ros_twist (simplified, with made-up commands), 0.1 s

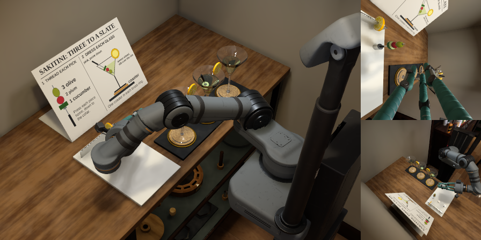R 527 129 187, 32 -88 -36, 65 -7 76, 26. Camera -268 945 1369, 42 -54 -73, -78 -62 1

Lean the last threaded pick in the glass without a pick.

twist: {linear: {x: 0.035, y: 0.114, z: -0.207}, angular: {x: -0.33, y: -0.59, z: 0.78}}
gripper: {position: 0.026}
